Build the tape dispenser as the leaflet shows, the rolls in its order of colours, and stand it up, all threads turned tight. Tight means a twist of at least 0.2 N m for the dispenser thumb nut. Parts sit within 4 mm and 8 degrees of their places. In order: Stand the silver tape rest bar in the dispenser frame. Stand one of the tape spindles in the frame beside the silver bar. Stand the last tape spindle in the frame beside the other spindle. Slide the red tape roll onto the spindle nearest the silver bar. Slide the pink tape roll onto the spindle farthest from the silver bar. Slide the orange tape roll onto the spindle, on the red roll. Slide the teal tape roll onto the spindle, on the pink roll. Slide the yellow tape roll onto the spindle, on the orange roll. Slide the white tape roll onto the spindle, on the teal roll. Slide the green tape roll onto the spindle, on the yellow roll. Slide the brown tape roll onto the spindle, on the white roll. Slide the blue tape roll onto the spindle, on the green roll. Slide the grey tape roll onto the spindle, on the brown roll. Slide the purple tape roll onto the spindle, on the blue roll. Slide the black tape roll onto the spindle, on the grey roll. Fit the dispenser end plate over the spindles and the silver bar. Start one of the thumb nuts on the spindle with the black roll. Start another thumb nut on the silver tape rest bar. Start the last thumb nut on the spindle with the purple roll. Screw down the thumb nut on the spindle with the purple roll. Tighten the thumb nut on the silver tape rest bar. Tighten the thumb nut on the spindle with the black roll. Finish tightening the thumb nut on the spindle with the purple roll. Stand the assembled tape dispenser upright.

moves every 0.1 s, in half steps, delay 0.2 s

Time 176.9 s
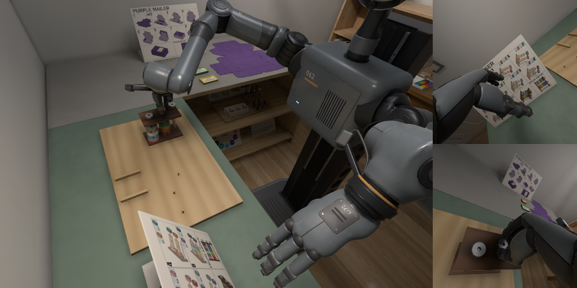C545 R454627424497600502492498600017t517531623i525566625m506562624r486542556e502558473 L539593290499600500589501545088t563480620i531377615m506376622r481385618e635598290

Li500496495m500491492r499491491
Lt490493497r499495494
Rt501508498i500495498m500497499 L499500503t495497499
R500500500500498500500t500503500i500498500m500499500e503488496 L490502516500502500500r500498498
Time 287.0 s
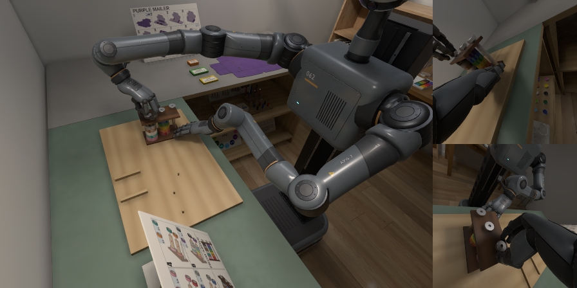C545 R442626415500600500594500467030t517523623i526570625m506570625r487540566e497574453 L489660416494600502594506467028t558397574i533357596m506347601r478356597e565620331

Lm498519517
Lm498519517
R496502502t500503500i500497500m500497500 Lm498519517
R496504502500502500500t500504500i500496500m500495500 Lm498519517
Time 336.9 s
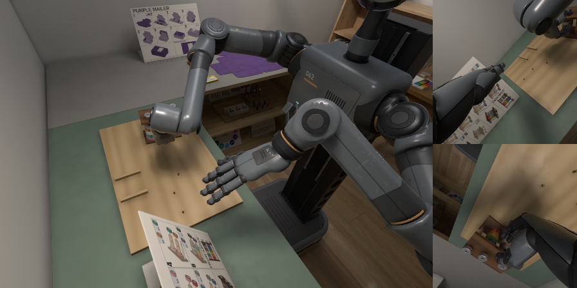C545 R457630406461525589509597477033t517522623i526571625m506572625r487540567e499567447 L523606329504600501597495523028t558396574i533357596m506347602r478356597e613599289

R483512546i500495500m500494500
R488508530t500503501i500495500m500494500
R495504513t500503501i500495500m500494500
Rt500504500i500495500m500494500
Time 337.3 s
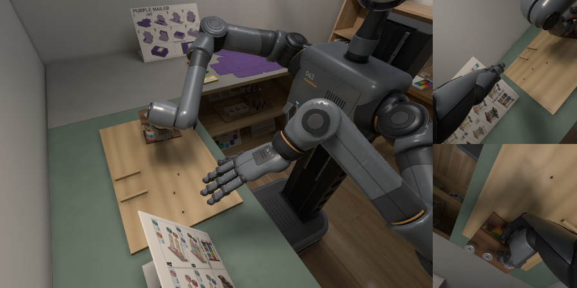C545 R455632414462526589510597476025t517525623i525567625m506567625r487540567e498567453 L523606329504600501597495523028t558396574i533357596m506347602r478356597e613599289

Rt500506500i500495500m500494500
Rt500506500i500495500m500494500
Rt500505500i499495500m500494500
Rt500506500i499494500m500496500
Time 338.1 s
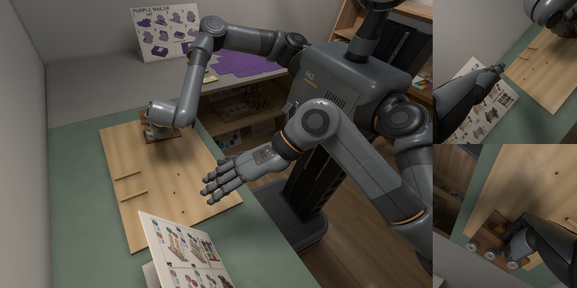C545 R454632415462526589510597476005t517534624i524556626m506556626r487540567e498567455 L523606329504600501597495523028t558396574i533357596m506347602r478356597e613599289

Rt504531485i499483492m500482490
Rm500483491r500500497
Ri499483493r500500497
Rr500500497
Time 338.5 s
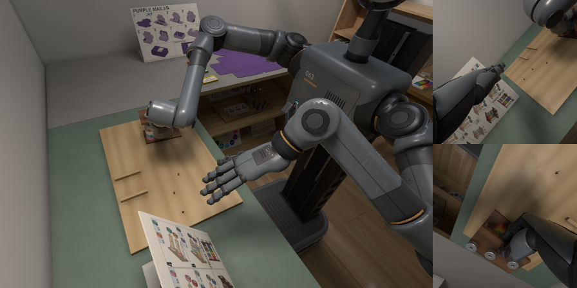C545 R454632416462526589510597476002t517536623i524555625m506555625r487540564e498567455 L523606329504600501597495523028t558396574i533357596m506347602r478356597e613599289

Rm500482490r500500497
R499498498
Ri499483492r500501497
hold
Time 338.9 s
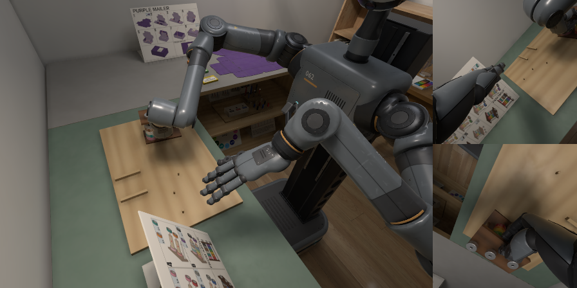C545 R454632416462526589510597476002t516537623i524555625m506555625r487540561e498567455 L523606329504600501597495523028t558396574i533357596m506347602r478356597e613599289

hold
R497492508492500497500r500501499
R494484519481500494500
R490478525475500490500
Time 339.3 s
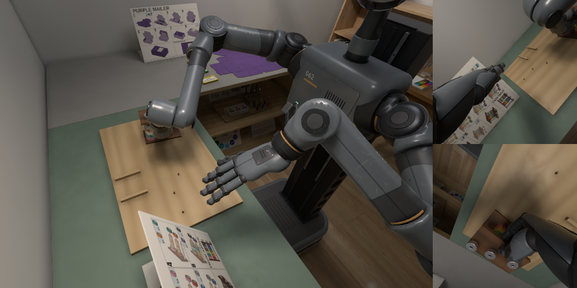C545 R454632415462526589510597476002t516537623i524556625m506555625r487541558e498567455 L523606329504600501597495523028t558396574i533357596m506347602r478356597e613599289

R489476528471500487500
R490474529469500486500
R490472529469500486500e515482562
R492474524469500486500e518480554
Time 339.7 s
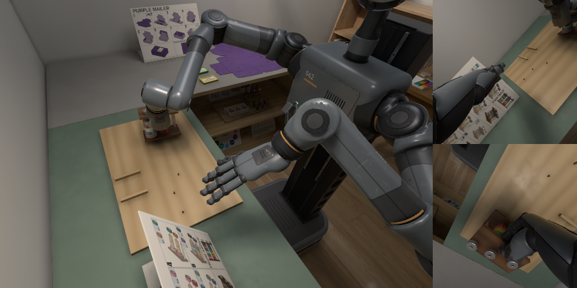C545 R452629420465543583517590460002t516537623i524556625m506555625r487542557e499564466 L523606329504600501597495523028t558396574i533357596m506347602r478356597e613599289

R493478517470500488500e516488546
R495484512472500489500
R497490508475500490500
R498492505475502490500 L502500499
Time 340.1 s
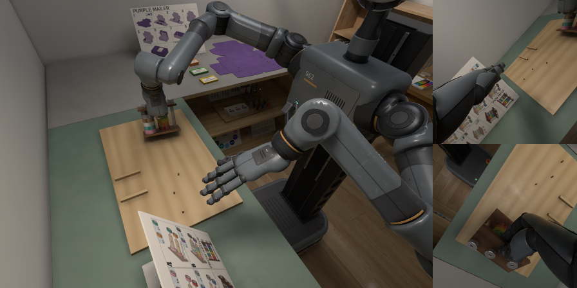C545 R450625425470565570525576440002t516537623i524555625m506555625r487542557e503561478 L523606329504600501597495523028t558396574i533357596m506347602r478356597e613599289

R498494505475502490500
R499500507475500490500
R498502510474500488500t505524489i499483492r500501499
R495506516474500488500
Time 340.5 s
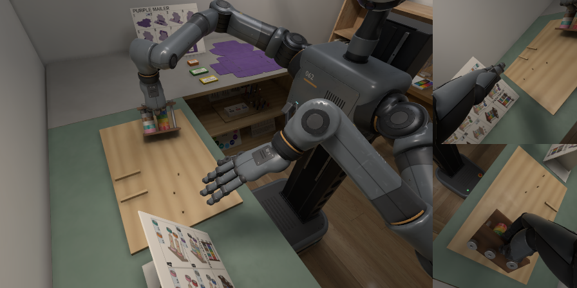C545 R449625426476579556530561427000t517541622i524554624m506553624r487542557e505562485 L523606329504600501597495523028t558397574i533357596m506347602r478356597e614599289

R491510522471500487500
R488514530469500486500
R487518538466500486500t503525488i499484493m500484491
R486522538466500486500
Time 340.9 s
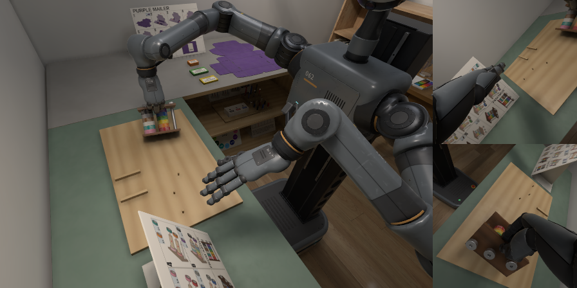C545 R448627429484591538535542416000t517542621i524555624m506553625r486543556e507564491 L523606329504600501597495523029t558397574i533357596m506347602r478356597e614599289

R485526537468500485500
R485530532467500483500
R485532528465500484500
R487532524467498487500e491524495 L499500498
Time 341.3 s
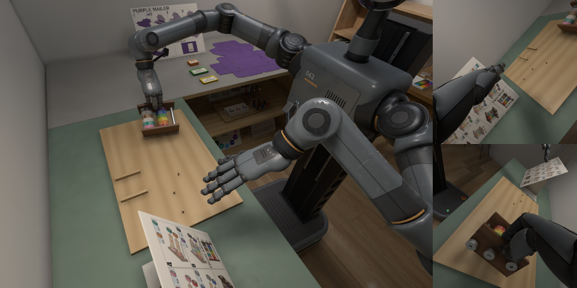C545 R445630437493599514538516409000t517542622i524554625m506553625r486543556e510567496 L524606329504600501597496523029t559397574i533357596m506347602r478356597e613599289

R490532521471498487500
R493528517474500488500t504527486 L501500497
R495526513479500488500
R497518513485500492500 L500500500
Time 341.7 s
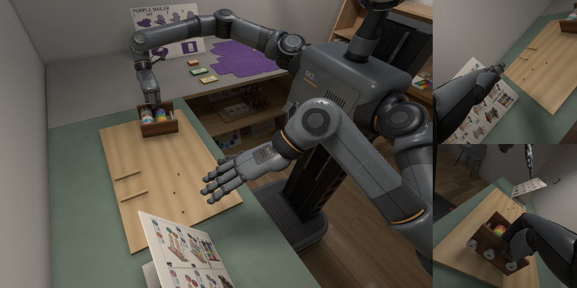C545 R443636443503599490539490408000t517540622i524554625m506553625r486543556e509572496 L523606329504600501597495523028t558397574i533357596m506347602r478356597e614599289

R499512507491500495500
R499504503495500498500
hold
hold
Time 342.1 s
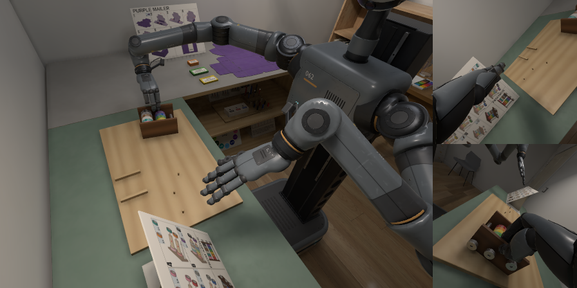C545 R442640445509597477538476411000t517540622i524556625m506554626r486543556e507577494 L523606329504600501597495523028t558397574i533357596m506347602r478356597e614599289

hold
R502504499t502515494i499490496m500491495
R500502500t500501500i500499500m500499500e499510503
Rt500499500i500501500m500501500e499512503
Rt500499500i500501500
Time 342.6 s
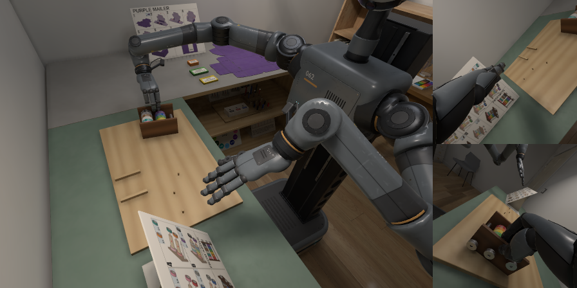C545 R442640445509597477537475411001t517539623i524557625m506556626r486543556e507578494 L524606329504600501597495523028t558397574i533357596m506347602r478356597e614599289

R500498500t500499499i500501499m500501499
R501494502t500499499i500502499m500502499
R499486503t500492500i501508499m500510499r500499504
R498478505t500485501i501514499m500515498r500498506
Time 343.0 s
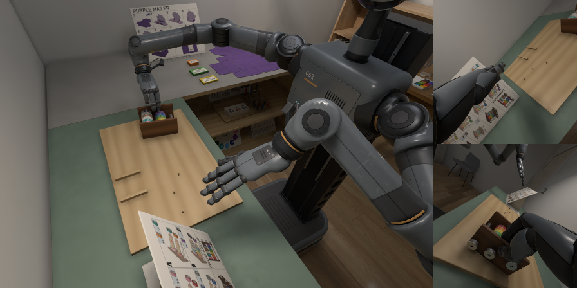C545 R442640445509597477537475411006t517536623i525560625m506558626r486543556e507579494 L523606329504600501597495523028t558397574i533357596m506347602r478356597e614599289

R498462505503500501500t500486501i501513499m500514498r500497507
R500444504505500502500t500492501i501507500m500507500r500499506
R508428503511500504500i500501500m500502500
R520418499519500506500r500500503
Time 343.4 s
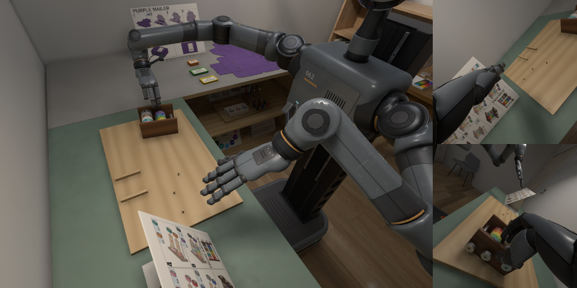C545 R441634446509597478537476410034t517522623i526573624m506573624r487540563e508577495 L523606329504600501597495523028t558397574i533357596m506347602r478356597e614599289

R536414500522500509500m500499500
R548418503523500511500
R551434504520500508500
R541454502513500505500
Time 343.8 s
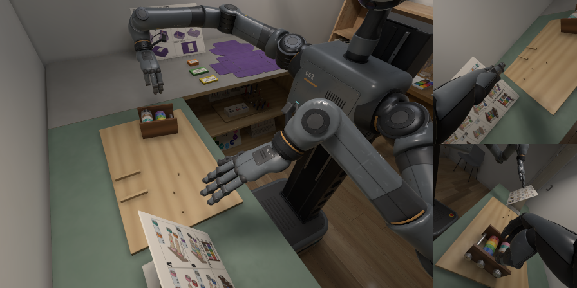C545 R447616447503600492538491408035t517521624i526573624m506573624r487540567e513568501 L523606329505600501597495523028t558397574i533357596m506347602r478356597e614599289

R522476500507500501500
hold
hold
hold
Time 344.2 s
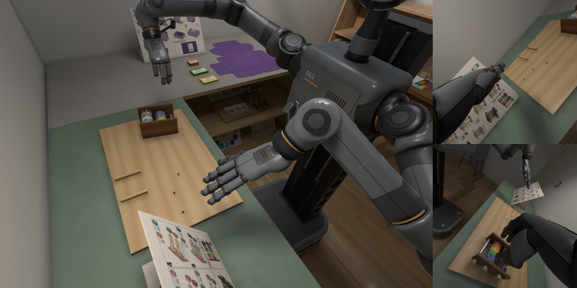C545 R454607448499600501538501408035t517521624i526573624m506572625r487540567e520562507 L524606329504600501597495523028t558397574i533357596m506347602r478356597e614599289

hold
hold
hold
hold
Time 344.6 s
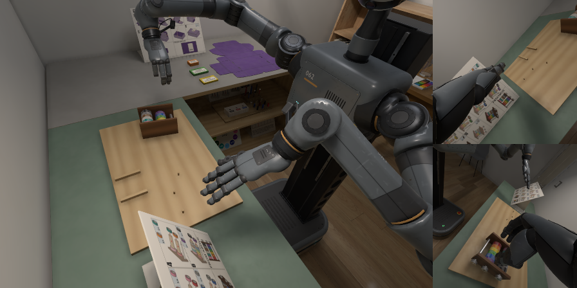C545 R454607448500600501538501408035t517521624i526573624m506572625r487540567e520562507 L524606329504600501597495523028t558397574i533357596m506347602r478356597e614599289

hold
hold
hold
hold
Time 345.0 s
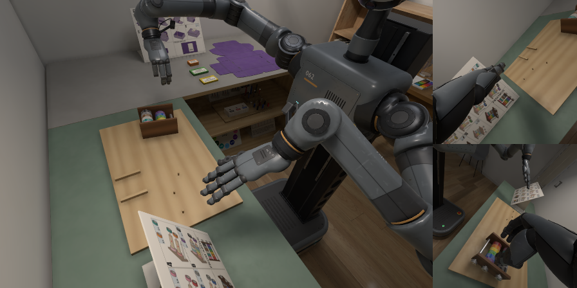C545 R454608448500600501538501408035t517521624i526573624m506572625r487540567e520562507 L523606329504600501597495523028t558397574i533357596m506347602r478356597e614599289

done
